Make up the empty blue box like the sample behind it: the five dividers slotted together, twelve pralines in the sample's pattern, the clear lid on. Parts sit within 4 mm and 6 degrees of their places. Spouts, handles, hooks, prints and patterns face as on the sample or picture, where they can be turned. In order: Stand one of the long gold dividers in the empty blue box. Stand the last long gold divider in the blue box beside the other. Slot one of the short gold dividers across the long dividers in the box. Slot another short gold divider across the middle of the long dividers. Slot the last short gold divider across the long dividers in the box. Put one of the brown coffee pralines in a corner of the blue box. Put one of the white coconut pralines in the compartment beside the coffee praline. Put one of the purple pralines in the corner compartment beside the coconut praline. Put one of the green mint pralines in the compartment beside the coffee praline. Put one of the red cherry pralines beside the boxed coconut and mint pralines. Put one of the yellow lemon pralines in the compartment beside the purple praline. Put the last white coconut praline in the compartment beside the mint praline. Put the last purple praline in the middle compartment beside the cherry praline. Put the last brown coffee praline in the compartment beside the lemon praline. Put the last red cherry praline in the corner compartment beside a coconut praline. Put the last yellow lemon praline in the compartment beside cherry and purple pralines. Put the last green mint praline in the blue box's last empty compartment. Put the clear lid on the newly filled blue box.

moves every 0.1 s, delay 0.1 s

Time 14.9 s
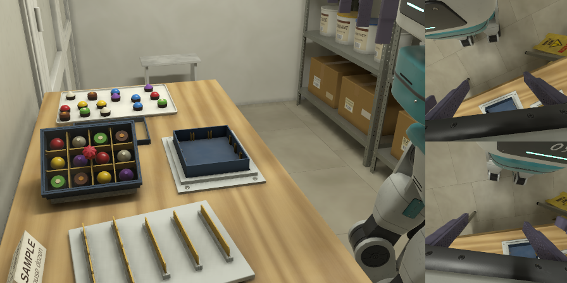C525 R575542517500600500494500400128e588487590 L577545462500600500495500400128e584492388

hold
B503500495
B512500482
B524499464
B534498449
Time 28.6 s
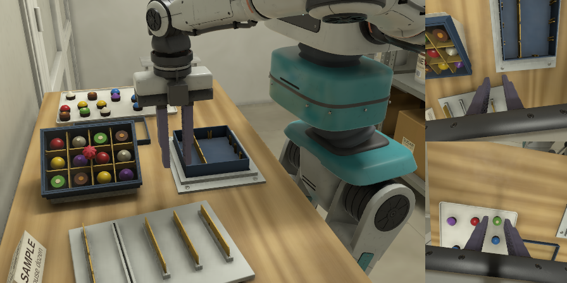C525 R471597547500600500523500403037e501530616 L483598426500600501595499530028e540512381

L478500451499498500500
L476501452499498500500e501504498
L474501453499498501500
L472500454499497501500
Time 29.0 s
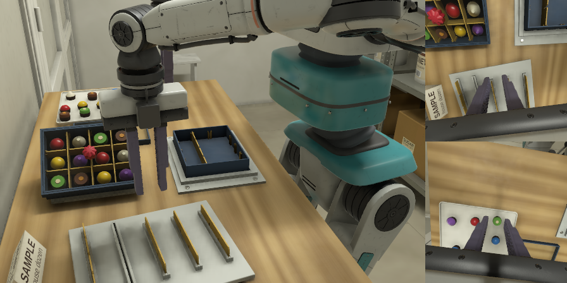C525 R471597547500600500523500403037e501530616 L473598405500600500594500533028e541515380

L471501455
L469503456499498500500
L470505458499497501500
L477510469
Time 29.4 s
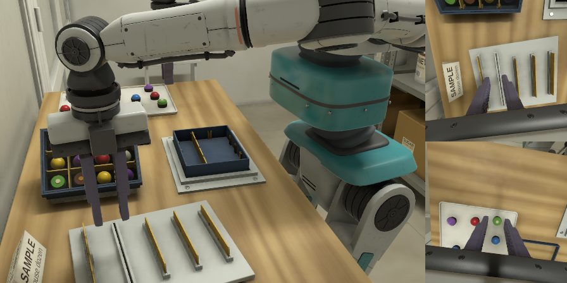C525 R471597547500600500523500403037e501530616 L460600386501600500593499537028e534522384

L485513481499499501500
L492509492
L497503498
hold
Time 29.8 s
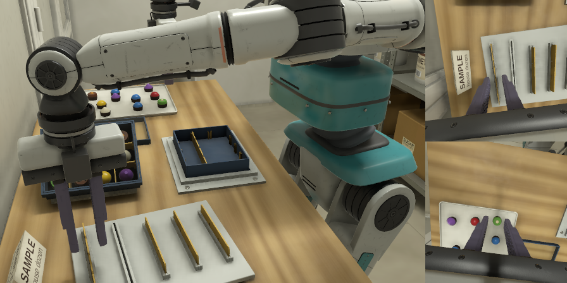C525 R471597547500600500523500403037e501530616 L456603380500600500593500538028e530526388

hold
L499508500
L499516500500501500500
L499518500
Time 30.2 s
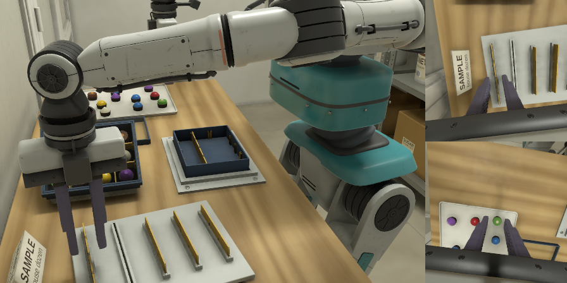C525 R471597547500600500523500403037e501530616 L456607380500600500593500537028e530527388

L499514500500501500500
L500508500
L500502500500501500500
hold
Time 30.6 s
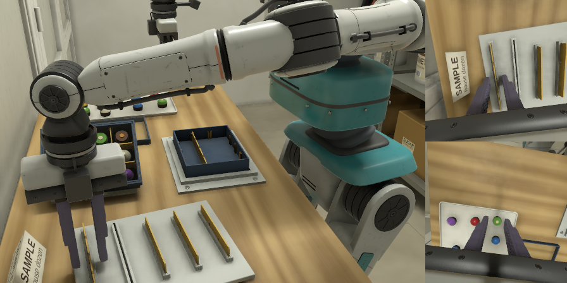C525 R471597547500600500523500403037e501530616 L456611380500600500593500536028e529530388

L500500500
L500500500500500500472
hold
hold
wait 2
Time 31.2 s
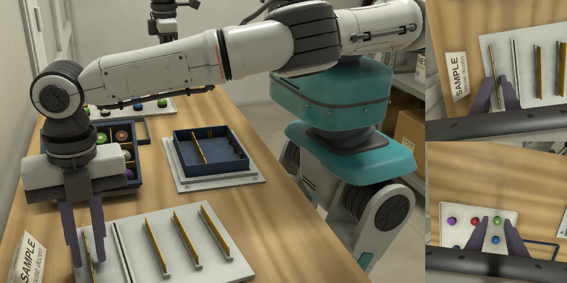C525 R471597547500600500523500403037e501530616 L456611380500600500593500536002e529530388

hold
L500498500
L501488501
L503477503
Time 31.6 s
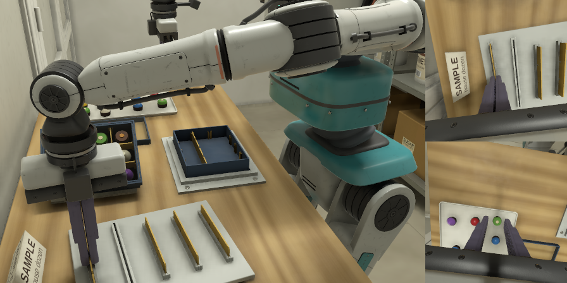C525 R471597547500600500523500403037e501530616 L456610380500600500593500536001e529528388

L512473510500501500500
L522476518
L531482526500501500500e527477480
L536487532500502500500e528479482
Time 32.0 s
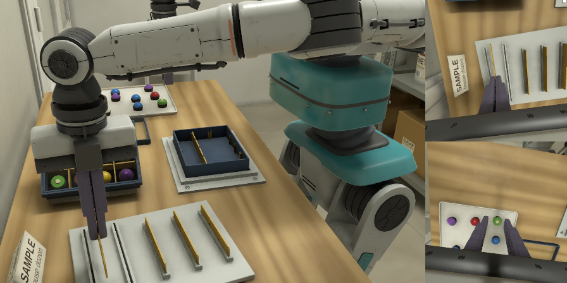C525 R471597547500600500523500403037e501530616 L461600385500600499594500535001e535522383

L538493536501502499500e526484485
L538497538501502499500
L537500540
L535500541500502499500
